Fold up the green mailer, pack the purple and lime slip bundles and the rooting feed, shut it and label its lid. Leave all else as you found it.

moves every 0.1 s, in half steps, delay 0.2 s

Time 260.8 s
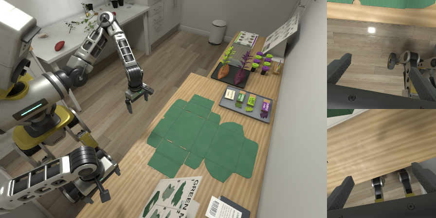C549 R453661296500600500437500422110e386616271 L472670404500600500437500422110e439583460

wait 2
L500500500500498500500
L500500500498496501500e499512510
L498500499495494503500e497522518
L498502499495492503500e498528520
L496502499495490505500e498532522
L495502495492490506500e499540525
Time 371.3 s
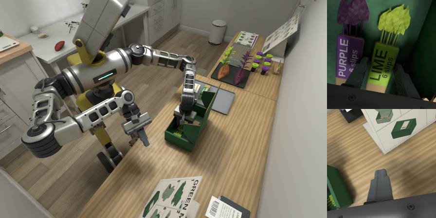C549 R488658337539577449420500440000e416609314 L534694388500600500413500549049e540639460

L495390503
L489398509500500500485
L472416532
L461436556
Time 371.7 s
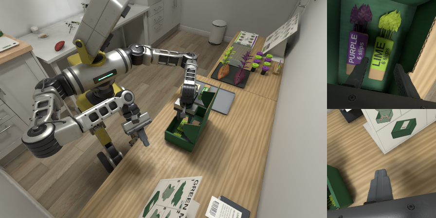C549 R488658337539577449420500440000e416609314 L533676389500600500413500549046e542631460

L483458581
L512472595
L525478603
L527482603
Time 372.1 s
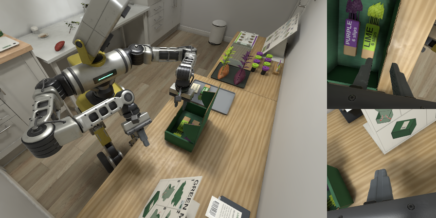C549 R488658337539577449420500440000e416609314 L529662405501600499413501549034e540626474

L527498601
L528518599
L525538596
L524552592
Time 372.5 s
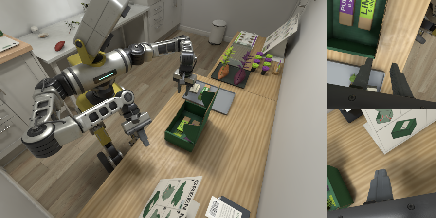C549 R488658337539577449420500440000e416609314 L534661425500600499413501549034e529622498

L525556588
L524558584e434476558
L519568572e450486538
L515572556e467484522
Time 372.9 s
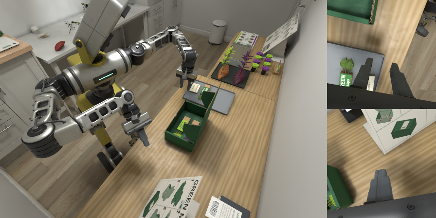C549 R488658337539577449420500440000e416609314 L539672445500600500413500549034e514616515

L507546533e482490512
L503514511
hold
L501500498500502500500
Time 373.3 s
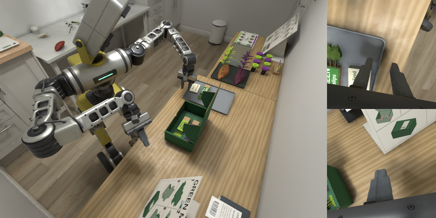C549 R488658337539577449420500440000e416609314 L542684455500600500413500549034e509614518

hold
hold
L500520500
L500542500
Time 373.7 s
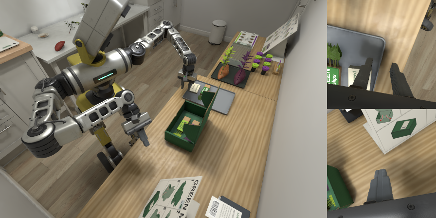C549 R488658337539577449420500440000e416609314 L542684455500600500413500550034e509614518

L500550500
L500544500
L500526500
L500508500
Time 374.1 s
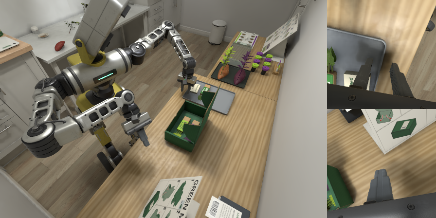C549 R488658337539577449420500440000e416609314 L542692455500600500413500550034e512614516

hold
L498500501500500500495
hold
L500500500500500500495
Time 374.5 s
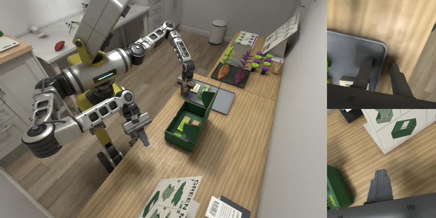C549 R488658337539577449420500440000e416609314 L542695455500600500413500550030e512614516

hold
L500500500500500500495
hold
L500500500500500500495
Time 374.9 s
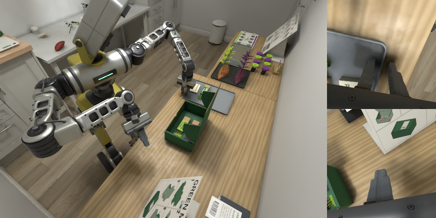C549 R488658337539577449420500440000e416609314 L542695455500600500413500550020e512614516

hold
L500500500500500500495
hold
L500500500500500500497
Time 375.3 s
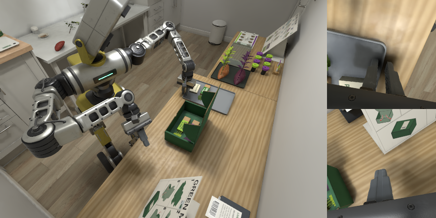C549 R488658337539577449420500440000e416609314 L542695455500600500413500550010e512614516

hold
L500500500500500500497
hold
L504500499
